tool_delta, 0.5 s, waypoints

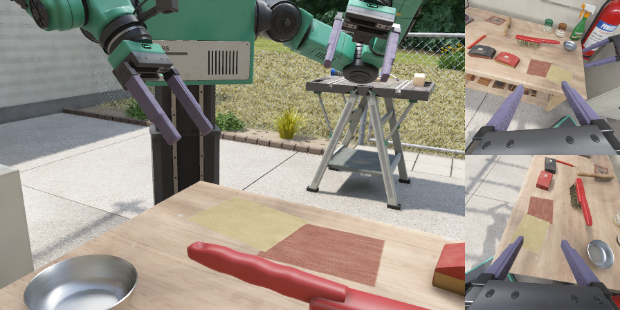R -58 130 532, 59 74 -34, -41 -8 -91, 80. L 202 50 656, -31 64 -71, -95 -20 24, 80. Camera 1143, 1 30 96, 100 -2 0

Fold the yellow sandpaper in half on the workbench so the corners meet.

R513476559492496518500 L500501499500500500500
